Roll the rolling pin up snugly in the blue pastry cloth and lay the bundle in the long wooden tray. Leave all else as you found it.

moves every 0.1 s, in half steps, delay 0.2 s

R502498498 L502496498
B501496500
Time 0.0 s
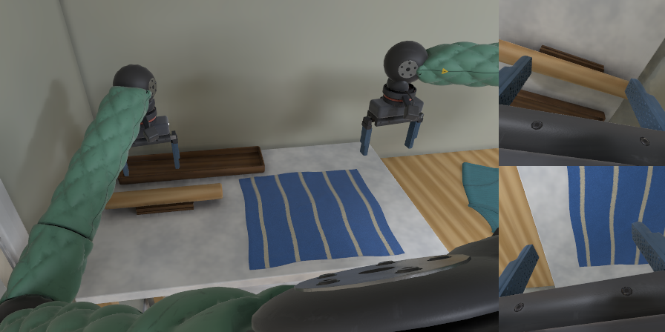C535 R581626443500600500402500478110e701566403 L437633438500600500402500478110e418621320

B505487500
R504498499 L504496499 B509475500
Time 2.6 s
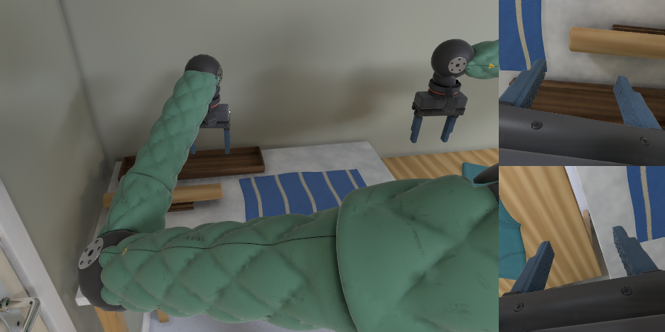C535 R613633459500600500400500506070e737570429 L469638462500600499400500509080e448611341

R441556414500570500500 L451528490502560500500
R441554414500572500500 L451528490500560500500
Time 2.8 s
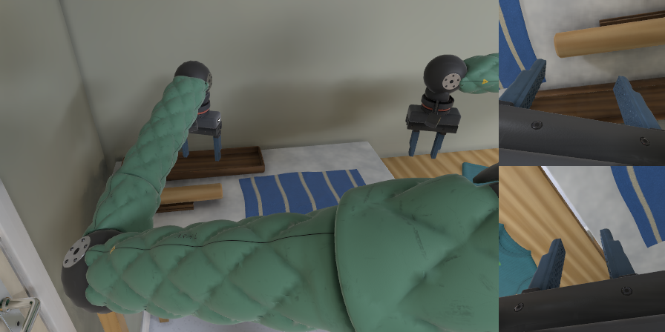C535 R607638450500600500405501530031e733575430 L463641462500600499405501531080e444608339

R441554412502572502500 L451528490500560500500
R445554414502570502500 L451526492502560500500
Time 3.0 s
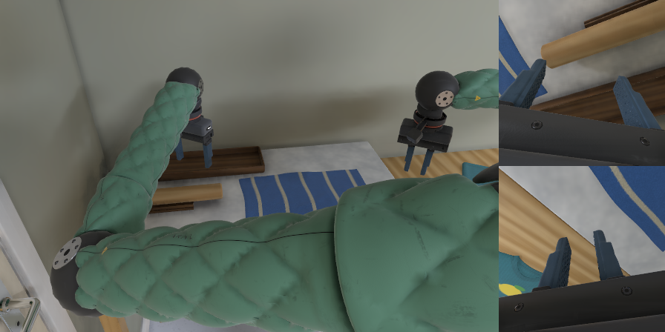C535 R600645441501600500416501554028e727581431 L458645461500600500414500551080e442606336

R447552416500568500500 L451526490502560500500
R448550421500564500500 L451526492500560500500
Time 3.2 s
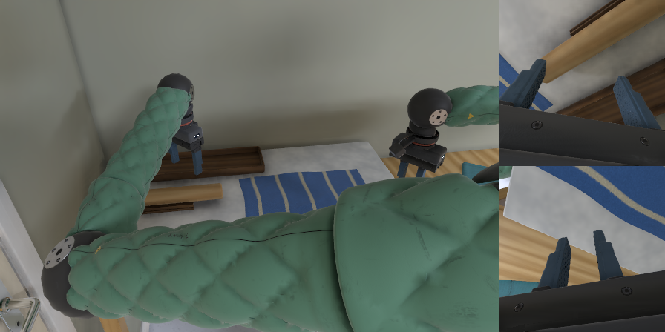C535 R594650432500600500432500574028e721589431 L452648460500600500427501568080e441604334

R453544430500558500500 L451528492500562502500
R461538441500550500500 L453526492502558502500
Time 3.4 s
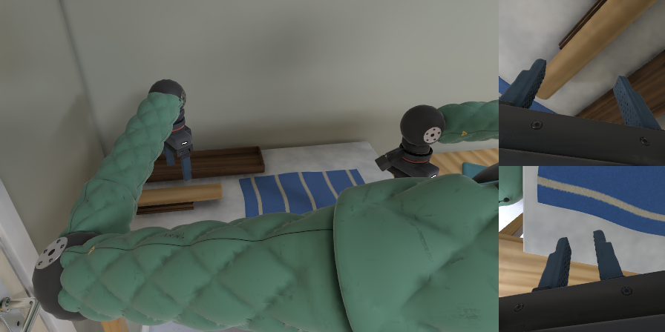C535 R588656424500600500452500588028e716597430 L447651459501600500444500583080e439603333

R468532448500542502500 L457522491502552500500
R473526455502536502500 L465520492500546500500
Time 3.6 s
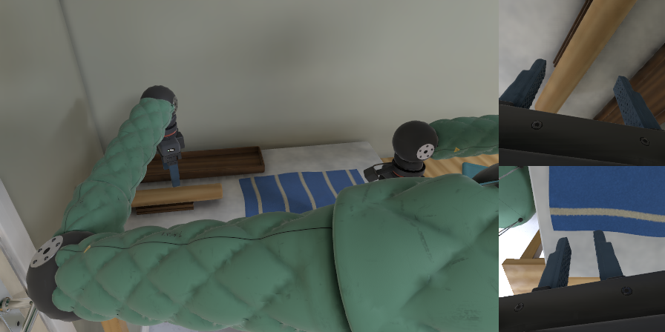C535 R583661417501600500470500595028e709604429 L442655459500600500463500593080e438601332

R486512473502522500500 L479510495500530500500
R496502489
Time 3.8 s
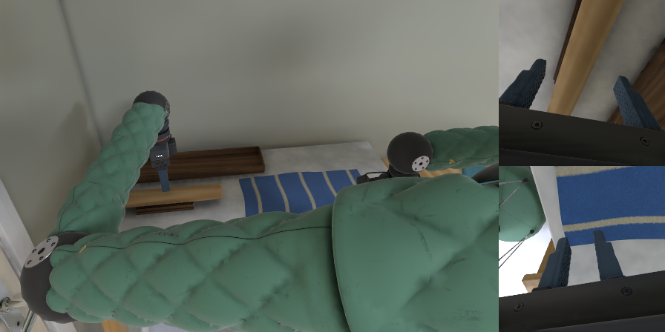C535 R579664412500600500485500599028e705610427 L437658458500600500481500598080e437600331

hold
hold
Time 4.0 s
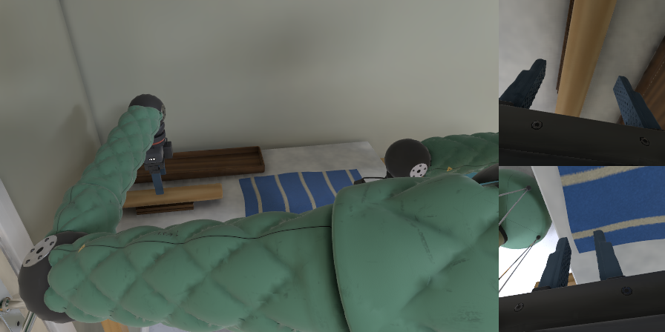C535 R578665410500600501491499600028e703613426 L435659458501600500490500599080e437600331

hold
hold
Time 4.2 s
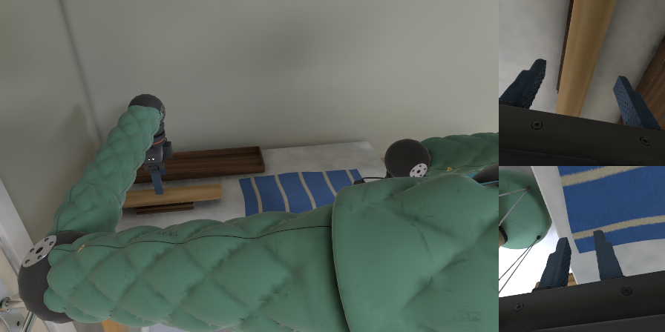C535 R578666410500600501491499600028e703613426 L435659458500600500490500599080e437600330

R504496499 L505494497
L507492497
R504496499
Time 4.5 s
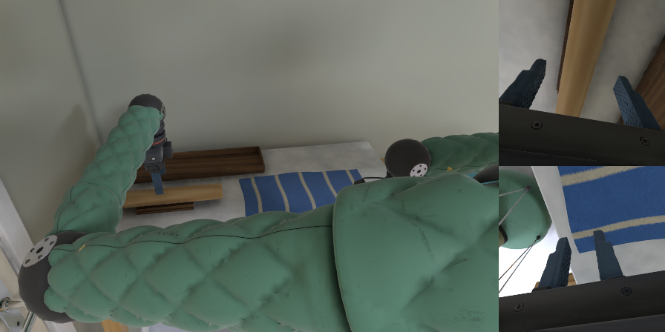C535 R578665410500600501491500600028e703613426 L435659458500600500490500599080e437600330

hold
hold
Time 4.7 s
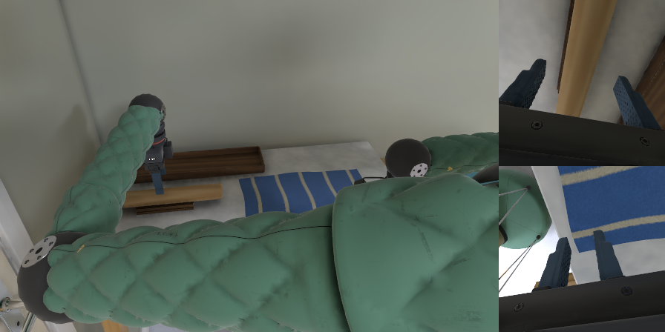C535 R578665410500600501491499600028e703613426 L435658458500600500490500599080e437600330

hold
L500520498
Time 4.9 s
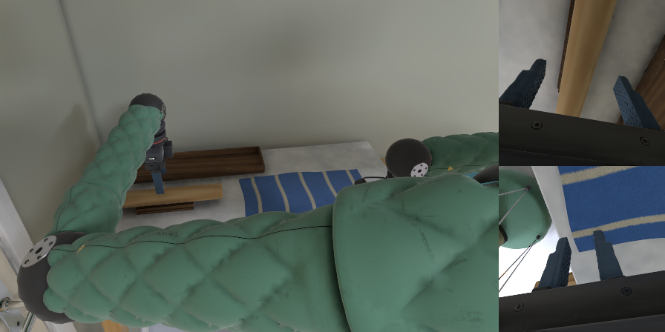C535 R578665410500600501491500600028e703613426 L436658458500600500490500599080e437600330

L498542498
L499554496
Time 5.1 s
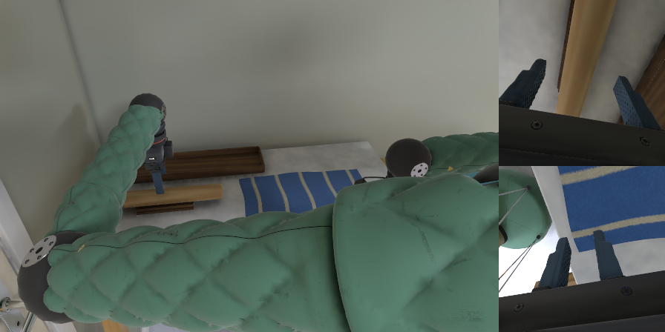C535 R578665410500600501491500600028e703613426 L435658458500600500490500599080e437600330

L499550496
L503544496
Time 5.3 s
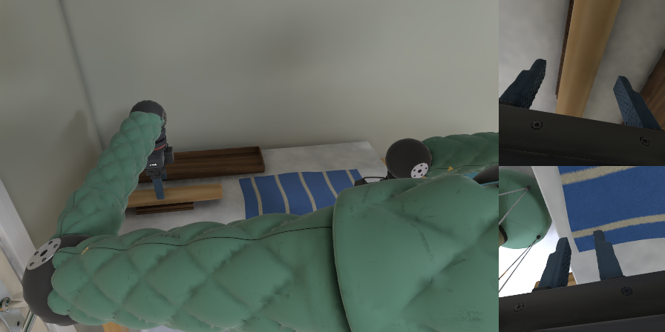C535 R578665410500600501491500600028e703613426 L435664458501600500490500599080e437601330

L502532498
L502516498
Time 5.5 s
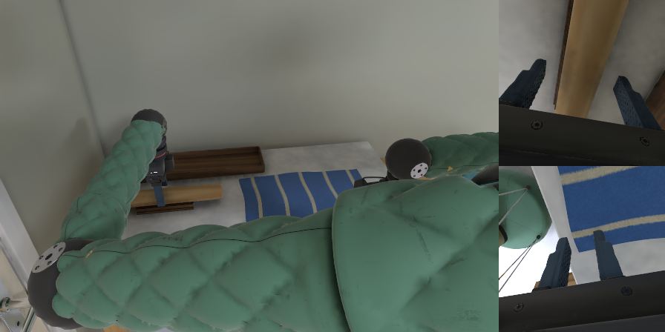C535 R578665410500600500491500600028e703613426 L435670457501600500490500599080e438603330

L502502498
hold
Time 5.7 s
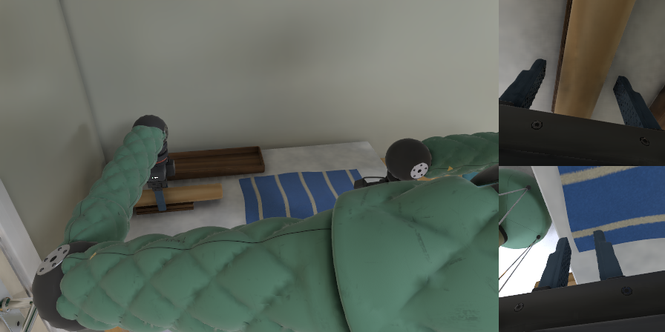C535 R578665410500600501491500600028e703613426 L435673457501600500490500599080e439605331

L502496498500500500460
L502496498500500500460
L502496498502500500460
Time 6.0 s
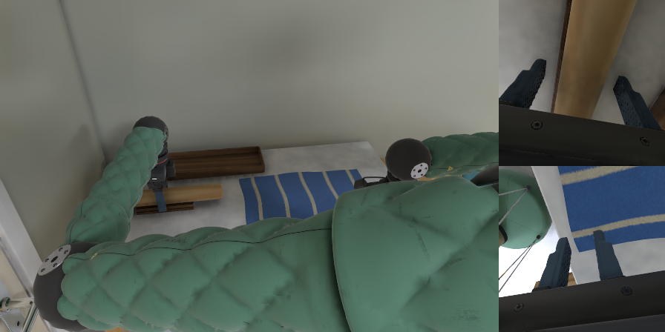C535 R578665410500600501491500600028e703613426 L435673457500600500490500599080e439605331

hold
L502496498500500500460
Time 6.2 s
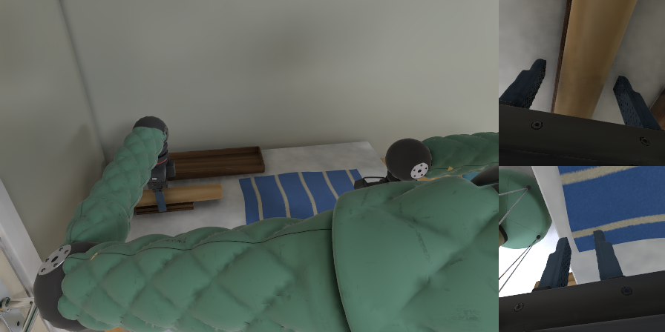C535 R578665410500600501491500600028e703613426 L435674458501600500490500599070e440605331

L502496498500500500490
L504490499500500500490
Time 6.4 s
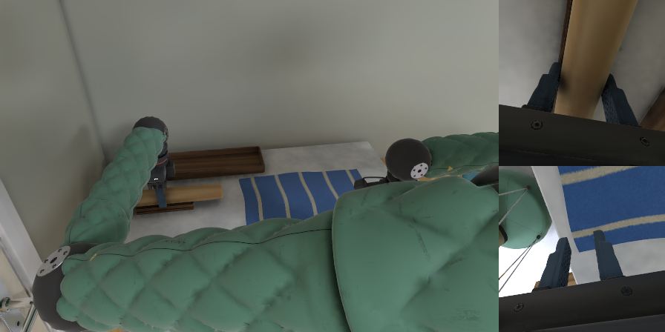C535 R578665410500600500491500600028e703613426 L435674457500600500490500599046e439605330

L507468497500500500490
L517442497
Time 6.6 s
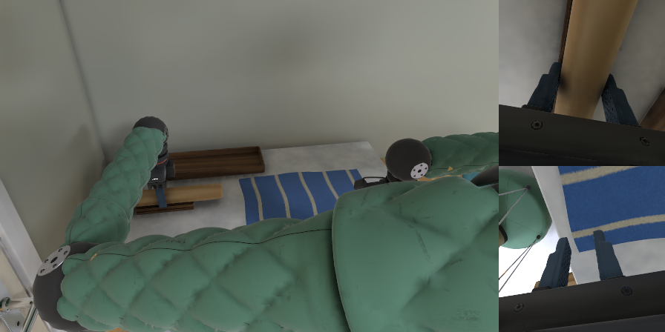C535 R578665410500600501491500600028e703613426 L435674457500600500490500599046e439605331

L546436489
L578448482
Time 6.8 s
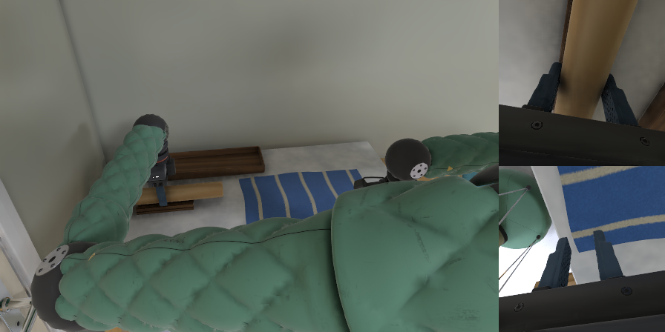C535 R578665410500600500491500600028e703613426 L435670457500600500490500599046e439605330

L599470479e505506505
L607486479
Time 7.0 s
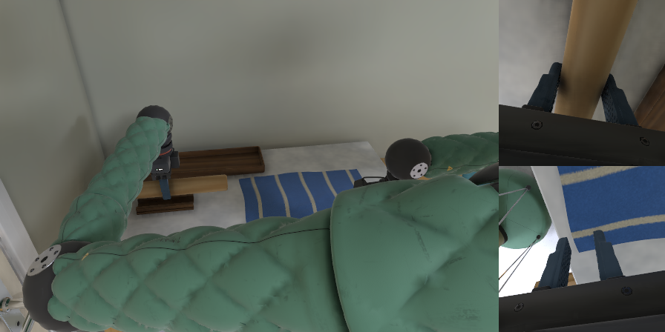C535 R578665410500600500491500600028e703613426 L441665456500600500489500599046e438603329

L611496479
L611498477
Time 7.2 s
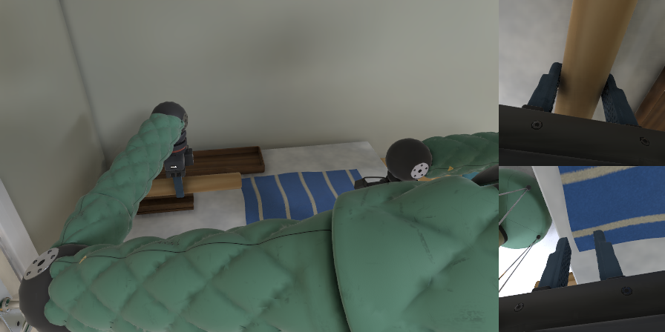C535 R578665410500600501491499600028e703613426 L451662454500600500489500599046e437603328

L611496479500502500500
L611498477
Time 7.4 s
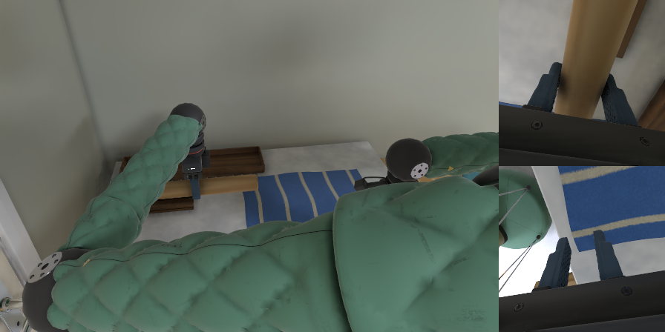C535 R578665410500600500491500600028e703613426 L463663452500600500489500599046e438604327

L611498477
L609496477
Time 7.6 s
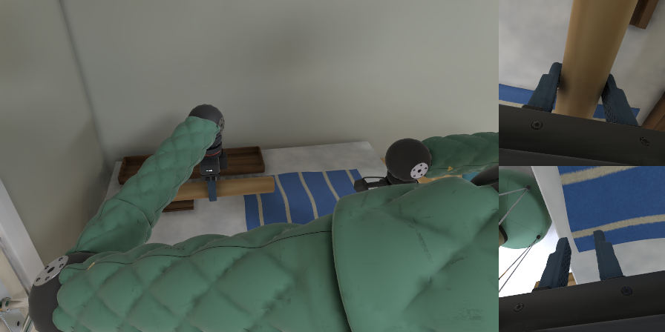C535 R578665410500600500491500600028e703613426 L474663450500600500490500600046e439607327

L609496479
L611498479
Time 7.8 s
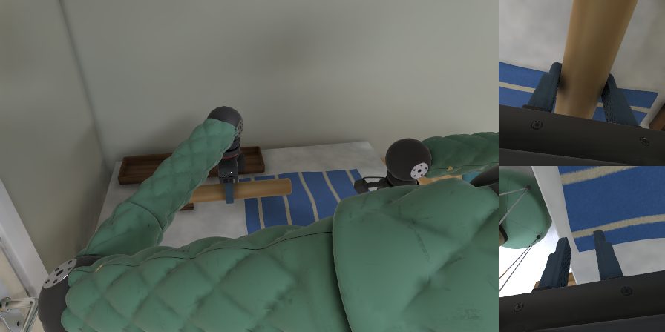C535 R578665410500600500491500600028e703613426 L485663447500600501490499600046e441609328

L611498477
L609496477
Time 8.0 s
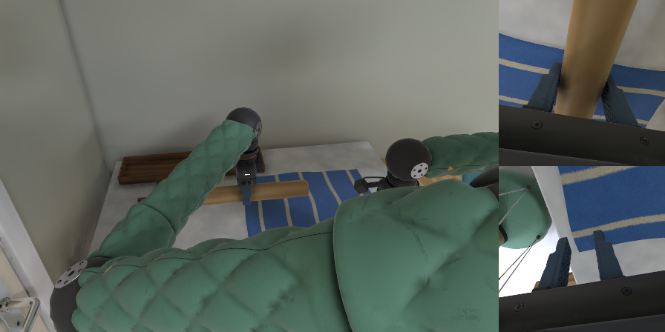C535 R578665410500600501491500600028e703613426 L496663445500600501490499600046e443612329

L609496477
L609496477
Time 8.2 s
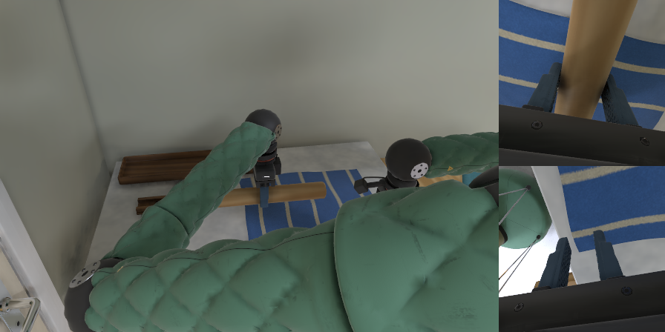C535 R578665410500600500491500600028e703613426 L508664443500600500490500600046e446615332

L604498480500502500500
L600502480
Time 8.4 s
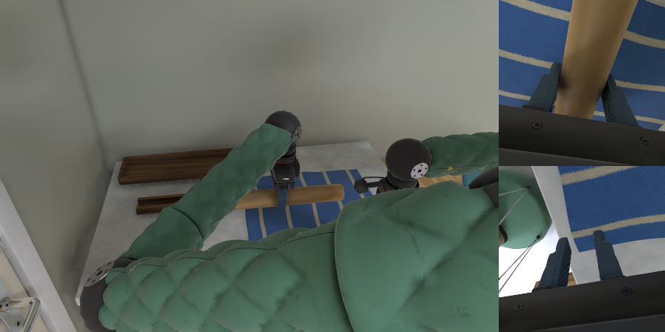C535 R578665410500600500491500600028e703613426 L519664441500600500490500600046e449618334

L584514483
L563528486
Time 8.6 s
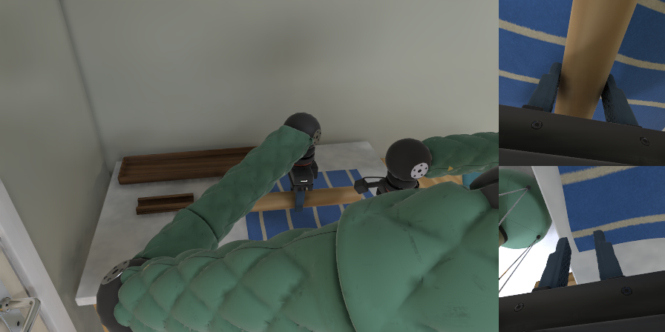C535 R578665410500600501491500600028e703613426 L530664439500600500491500600046e453622337

L540540490
L521542495
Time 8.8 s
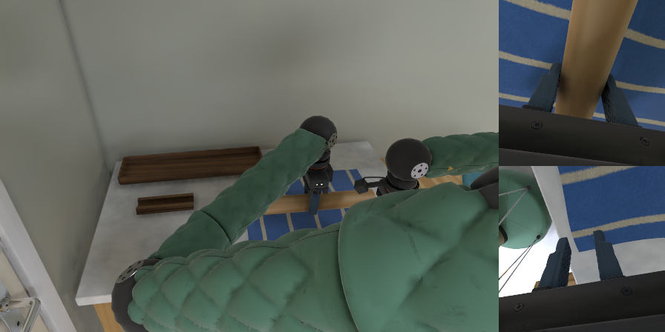C535 R578665410500600500491500600028e703613426 L537667437500600500491500600046e457625340

L509536497
L503524496
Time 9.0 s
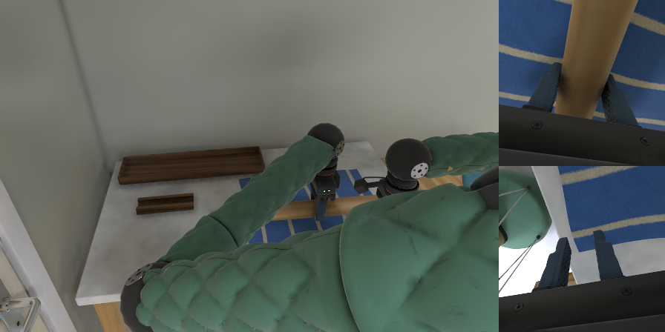C535 R578665410500600500491500600028e703613426 L541671436500600500491500600046e460628340

L502508498
L502500498
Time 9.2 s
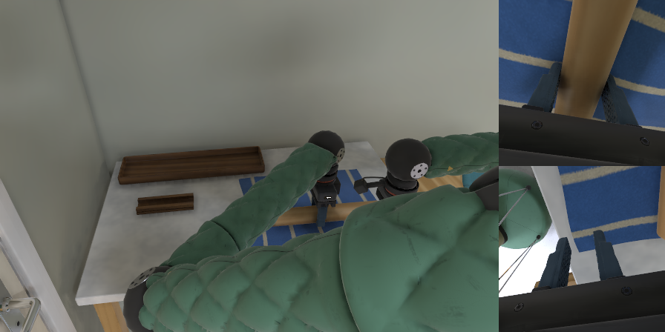C535 R578665410500600501491500600028e703613426 L541675436500600500491500600046e461629339

hold
hold
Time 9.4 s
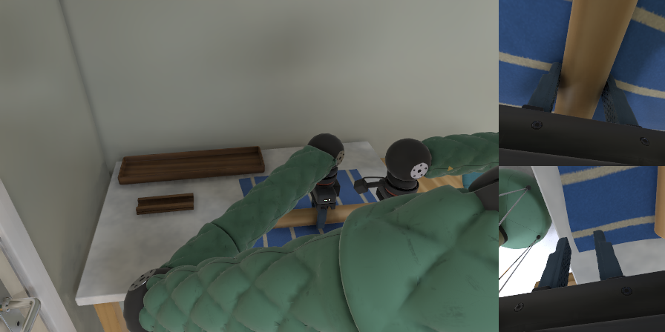C535 R578665410500600501491500600028e703613426 L541677436500600500491500600046e461630339

hold
hold
L500496498
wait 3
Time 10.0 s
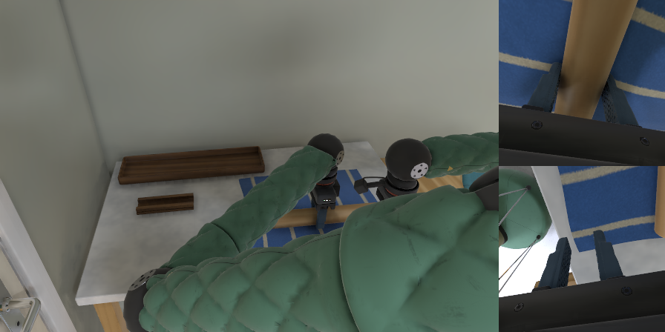C535 R578665410500600500491500600028e703613426 L541677436500600500491500600046e461630339

L502498498500500500519
hold
hold
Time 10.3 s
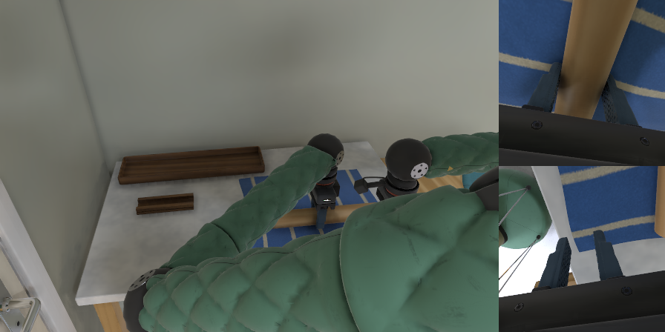C535 R578665410500600501491500600028e703613426 L541677436500600500491500600046e461630339

hold
L502482498
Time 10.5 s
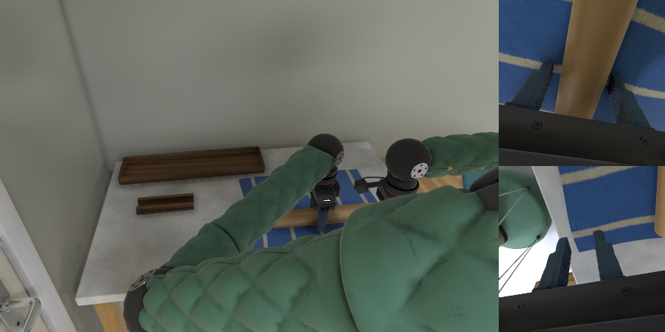C535 R578665410500600501491500600028e703613426 L541677436500600500491500600065e461630339

L502454498
L491430491
